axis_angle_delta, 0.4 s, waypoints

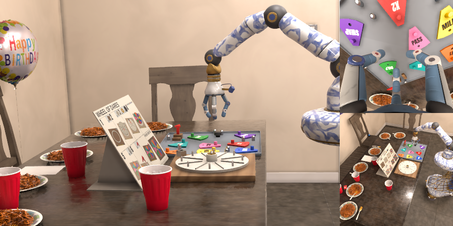R 580 -182 889, -1 1 -100, 87 49 0, 53, tips 0 -37 147, 29 17 147, -29 17 147. Base. Camera 403 2193 1292, 16 -97 -16, -99 -15 -5

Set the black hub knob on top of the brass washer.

position: 0.4 -9.0 -3.0; rotation: -0.25 -0.13 0.96 2.4; gripper: 4.0; thumb: 0.0 0.7 -0.2; index: -0.7 -0.5 -0.2; middle: 0.8 -0.5 -0.2
base: 0.0 0.0 0.0
